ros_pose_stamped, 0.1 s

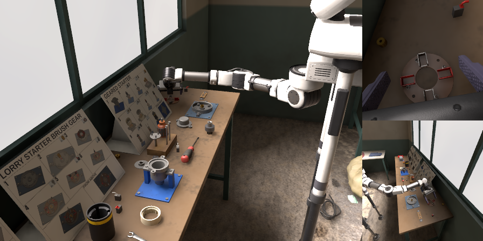R 959 -243 50, 29 -62 -73, -90 -43 0, 110. Base. Camera 187 1330 793, 36 -81 -47, -92 -40 -3
pose: {position: {x: 0.9595, y: -0.2432, z: 0.0496}, orientation: {x: 0.787, y: -0.494, z: 0.312, w: 0.198}}
gripper: {position: 0.1100}
base: {forward: 0.0000, left: 0.0000, turn_left: 0.000}

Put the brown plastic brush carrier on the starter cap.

pose: {position: {x: 0.9595, y: -0.2432, z: 0.0276}, orientation: {x: 0.787, y: -0.494, z: 0.312, w: 0.198}}
